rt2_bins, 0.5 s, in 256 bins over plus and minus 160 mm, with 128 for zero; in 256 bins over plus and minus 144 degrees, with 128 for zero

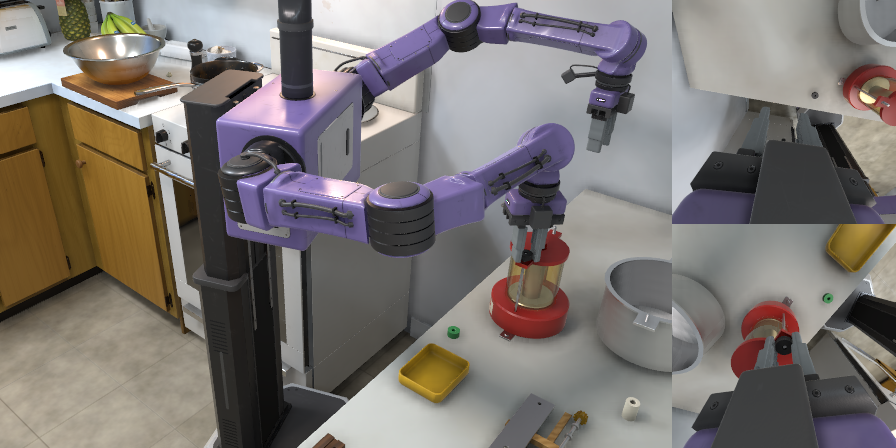R 515 -42 1006, 0 0 -100, -92 -38 0, 24. L 618 298 1102, 0 0 -100, -34 -94 0, 40. Base. Camera 528 -1101 1662, -29 81 -51, 94 34 0

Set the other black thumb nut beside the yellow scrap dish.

0 128 128 129 128 128 184 255 128 128 128 128 128 128 146 128 128 128
